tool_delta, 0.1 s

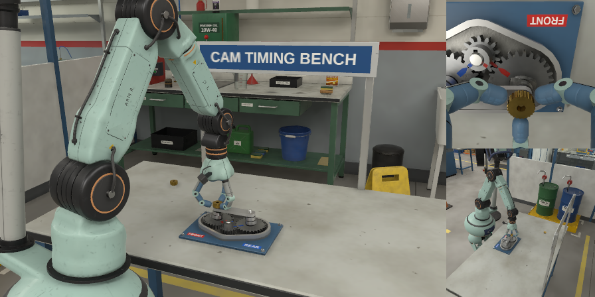R -25 514 1117, 0 100 0, -59 0 80, 32, tips 0 -24 132, 21 12 132, -21 12 132. Base. Camera 581, -1 29 96, 100 2 0

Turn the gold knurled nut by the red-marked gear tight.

R500500500500500501491t500505500i496498500m504498500
